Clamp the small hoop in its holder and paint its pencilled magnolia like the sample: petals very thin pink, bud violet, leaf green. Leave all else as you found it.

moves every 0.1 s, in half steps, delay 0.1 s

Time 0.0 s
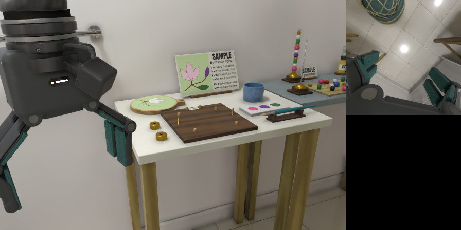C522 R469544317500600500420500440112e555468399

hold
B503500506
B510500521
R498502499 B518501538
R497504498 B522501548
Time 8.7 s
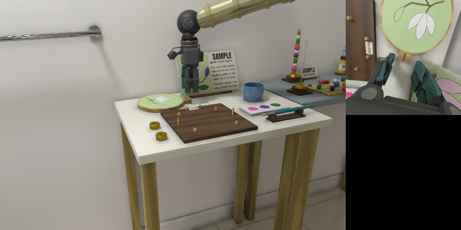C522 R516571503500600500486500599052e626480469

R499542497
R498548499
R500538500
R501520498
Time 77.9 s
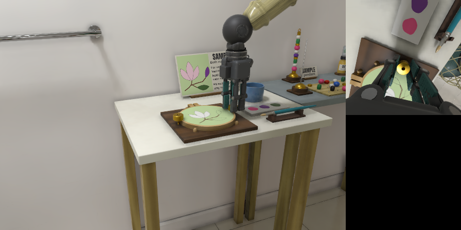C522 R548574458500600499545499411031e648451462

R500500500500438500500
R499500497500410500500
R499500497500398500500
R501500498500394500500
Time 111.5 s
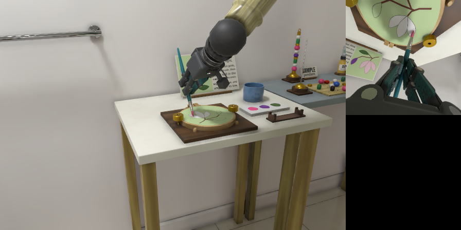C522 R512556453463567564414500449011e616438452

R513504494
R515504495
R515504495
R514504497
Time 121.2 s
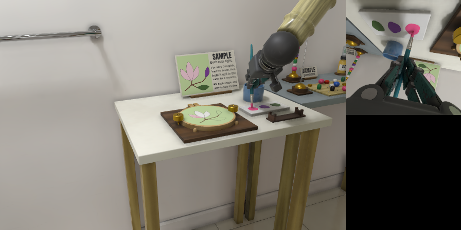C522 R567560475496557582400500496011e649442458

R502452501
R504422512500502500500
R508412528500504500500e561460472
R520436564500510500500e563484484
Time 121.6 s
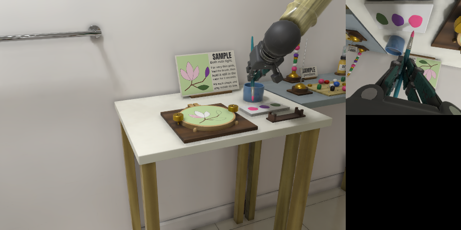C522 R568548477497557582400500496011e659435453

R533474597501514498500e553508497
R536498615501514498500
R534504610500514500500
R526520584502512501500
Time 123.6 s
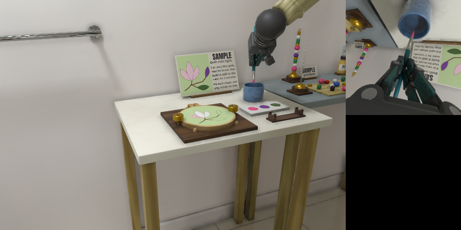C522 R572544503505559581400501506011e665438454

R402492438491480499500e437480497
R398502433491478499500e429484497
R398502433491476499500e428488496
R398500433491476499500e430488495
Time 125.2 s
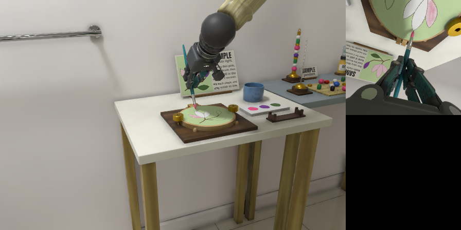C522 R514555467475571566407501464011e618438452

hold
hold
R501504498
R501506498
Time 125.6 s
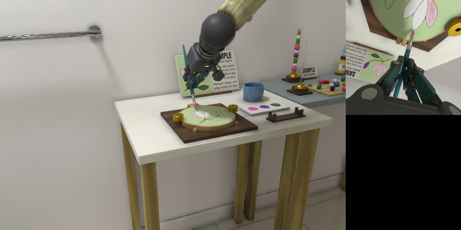C522 R515555467475571566407501464011e618438452

R501506498
R500504500
R501504498
R501506498
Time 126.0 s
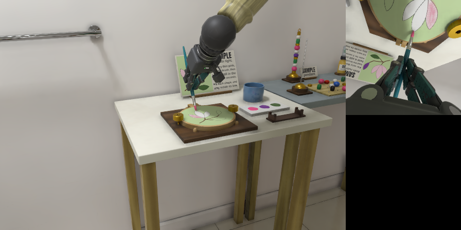C522 R515557467475571566407501464011e618439452

R500500500
hold
hold
hold
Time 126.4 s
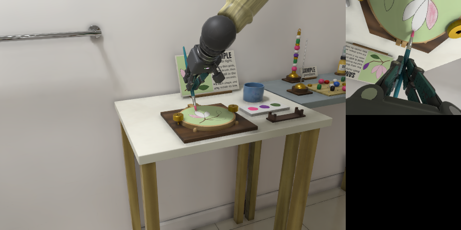C522 R515557467475571566407500464011e618438452

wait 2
R499502497
hold
R497504493
R497504489
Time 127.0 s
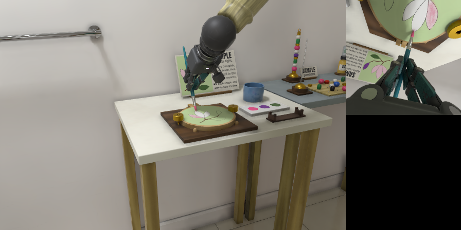C522 R515557466475570567407501464011e617438452

R498504485
R498504485
R498504485
R499504486
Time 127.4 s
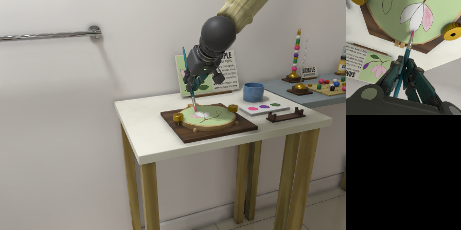C522 R514557464475570567407501464011e616438452

R499504486
R500504484
R502504485
R504504486497500501500
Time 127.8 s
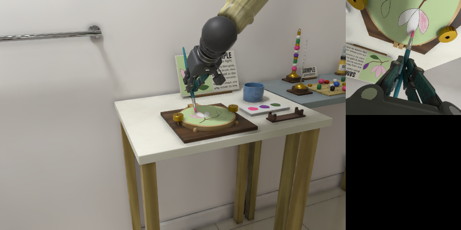C522 R514557461475570567407501464011e615437451

R504504486
R507504485
R507504485
R506504487
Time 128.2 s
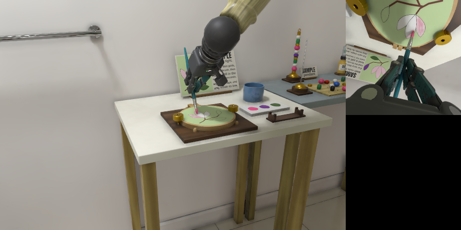C522 R516557459475570566407500464011e615437451

R507504488
R507504488
R510504487
R509504489
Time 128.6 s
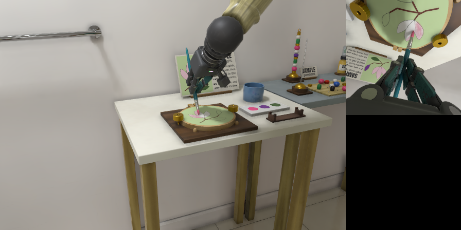C522 R517557457474570566407500464011e615437451

R511504490
R511504490
R511504490
R509504489
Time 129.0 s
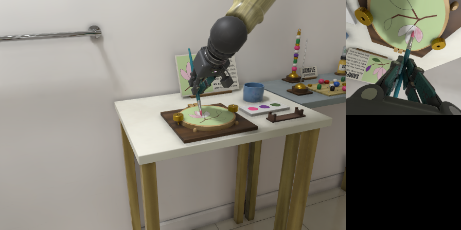C522 R519557455474570566407500464011e616436451

R507504488e502504504
R506502487
R503498490
R500492500
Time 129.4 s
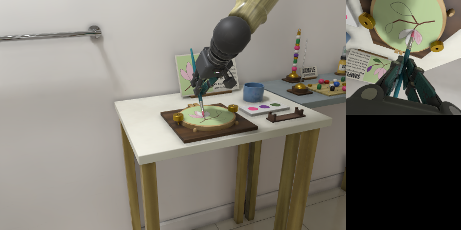C522 R520557453475571566407500464011e617436451

R489490533
R479494562
R478502564
R485506545
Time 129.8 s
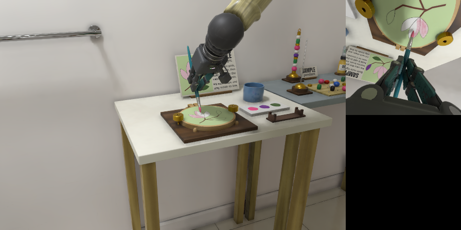C522 R517556463475571566407500464011e618437451

R494506522
R500506504
R505506496
R507504492
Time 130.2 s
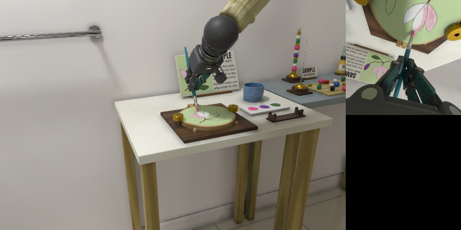C522 R516557465474570566407500464011e618438452

R509504489e507504504
R509504489
R509504489
R509504489
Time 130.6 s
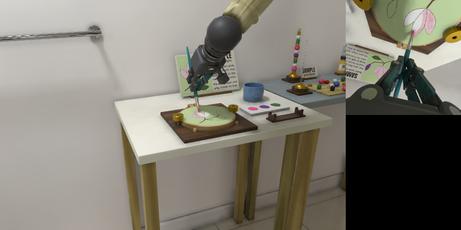C522 R518557464474570566407500464011e619438453

R507504488
R506504487
R506504487
R505504484
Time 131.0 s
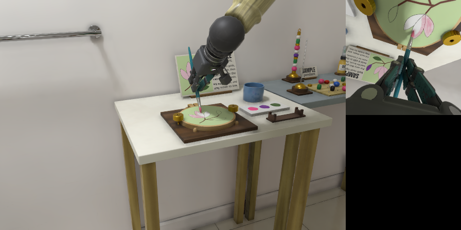C522 R519557462475570567407500464011e619437452

R505504484
R502504485
R501504487
R502504485
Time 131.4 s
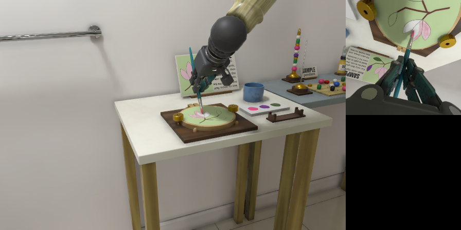C522 R519557459475570567407501464011e618437452

R502504485
R502504485
R501504487
R499504486
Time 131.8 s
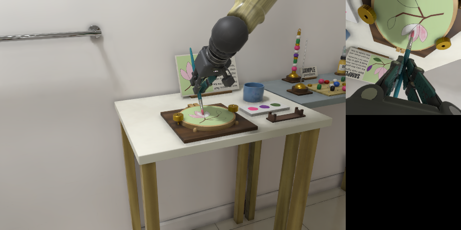C522 R520557457475570567407500464011e618436451

R499504486
R499502486
R502498489
R499492497
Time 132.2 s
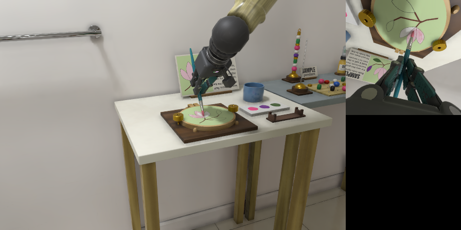C522 R520557454475571566407500464011e617436451

R487490525
R477494549e509510508
R480502549
R487504534
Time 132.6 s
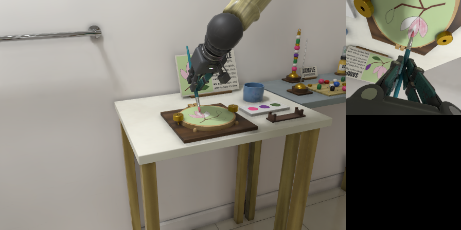C522 R516556462475571566407500464011e618437452

R494502517
R498500503
hold
hold
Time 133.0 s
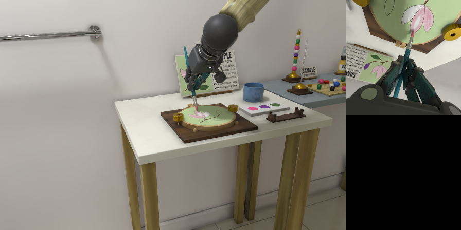C522 R516556464475571566407500464011e618438452

R500504500
R501508498
R501506494
R503504490
R506504487
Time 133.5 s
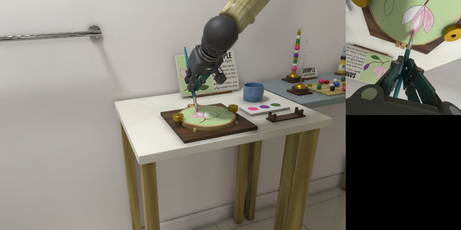C522 R516557464475570566407500464011e617438452

R506504487
R504504486
R504504486
R504504486
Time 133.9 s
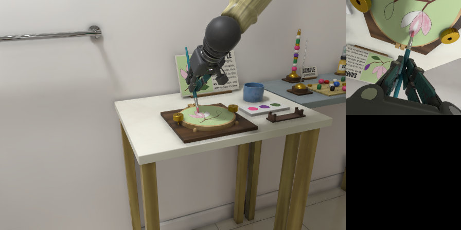C522 R517557462475570567407500464011e617437451

R506504487
R506504487
R507504485
R505504484
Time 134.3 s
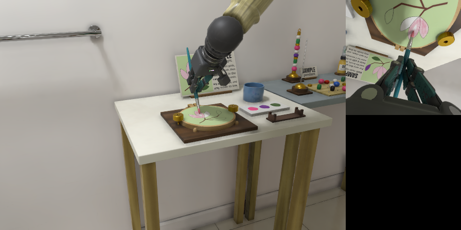C522 R518557459475570566407500464011e617437451

R504504486
R504504486
R506504487
hold
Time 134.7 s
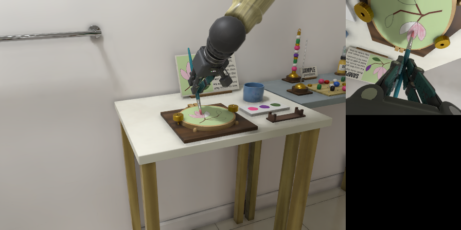C522 R519557457475570567407500464011e617436451

hold
hold
R501478498e514490499
R509456501500500500500
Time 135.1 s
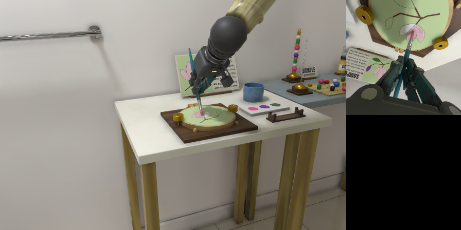C522 R519555456475571566407500464011e618436451

R542448516504508500500
R581458533508516502500
R605474543511520502500e583490506
R615488546512522503500e583502510
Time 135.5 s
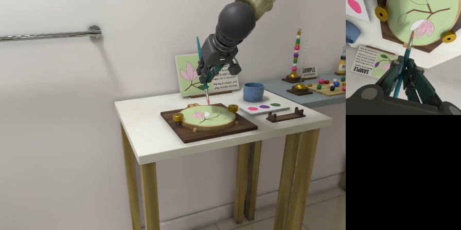C522 R534547462480567571404500473011e633431451

R616496547513524501500e578506510
R617498545513526501500
R614506543513524501500
R600516539511520502500
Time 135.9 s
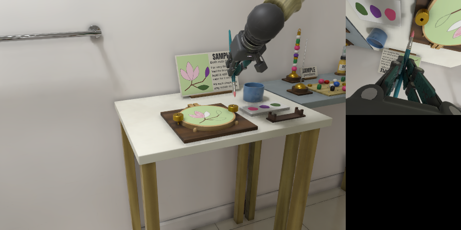C522 R555546470490561578401500487011e650433452

R565534528507514500500e527528517
R530548511504508500500
R508552502
R500544500
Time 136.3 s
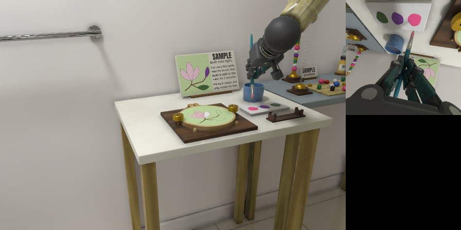C522 R567554475496557582400500496011e651439456

R499524497
R501508498
hold
hold
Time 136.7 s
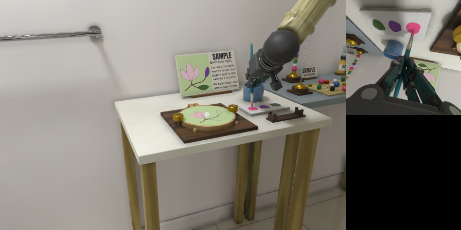C522 R568559475496557582400500496011e649441457

hold
R498504499
R498508499
hold
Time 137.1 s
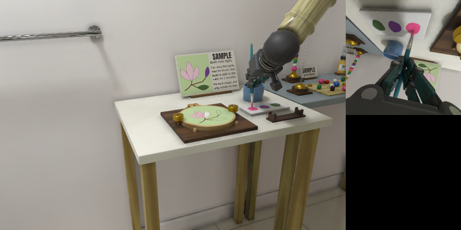C522 R567560475496557582400500496011e649441457

R500504500
hold
R501502498
hold
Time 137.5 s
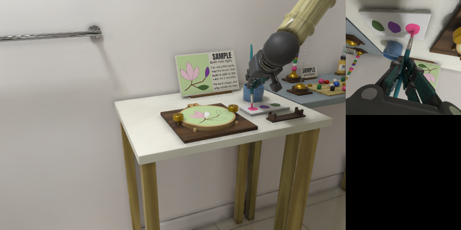C522 R567560475496557582400500496011e649441457

R500502500
hold
hold
hold
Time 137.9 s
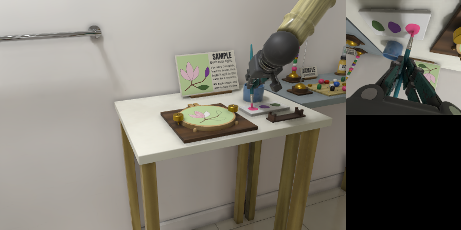C522 R567560475496557582400500496011e649441457

hold
hold
hold
R500500500
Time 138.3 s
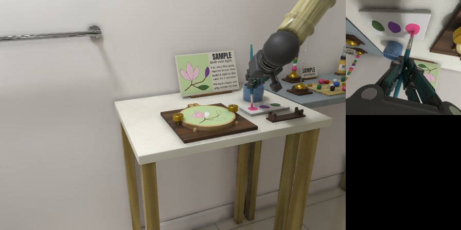C522 R567560475496557582400500496011e649441457

hold
R500502500
hold
hold
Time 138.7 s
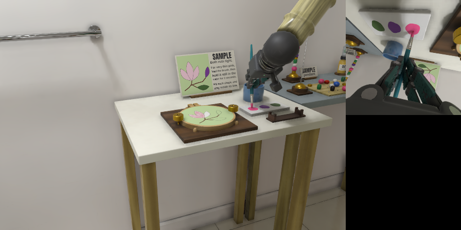C522 R567560475496557582400500496011e649441457

hold
hold
R501500498
hold
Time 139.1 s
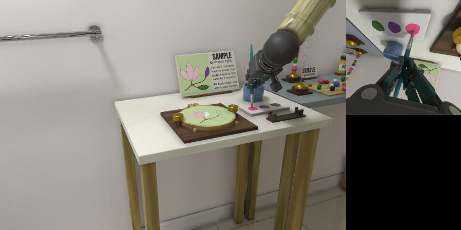C522 R567560475496557582400500496011e649441457

hold
R500478500
R501450503
R504422512500502500500e547460472
